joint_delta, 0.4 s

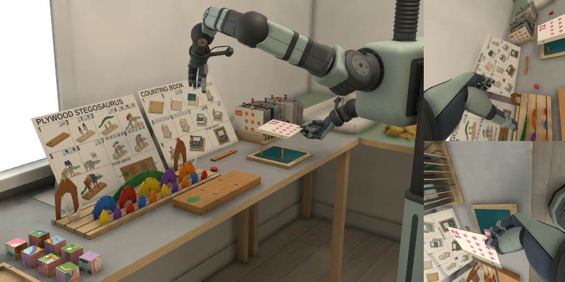R joints 39 52 111 116 16 32 57, 505 -79 117, 71 70 3, 11 -7 -99, 0, tips 12 33 104, 20 43 105, 4 43 105, -8 36 47. L joints 148 61 36 92 50 -22 -79, 530 372 325, 0 1 -100, -91 41 1, 81, tips 13 10 103, 18 -89 104, 3 -89 105, -11 -90 102. Torso joints 748. Base. Camera -914 1408 694, 76 -57 -30, -60 -80 0

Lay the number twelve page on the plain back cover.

R489500495498475494482500t501514494i498494497m500494496r500500500 B500500500
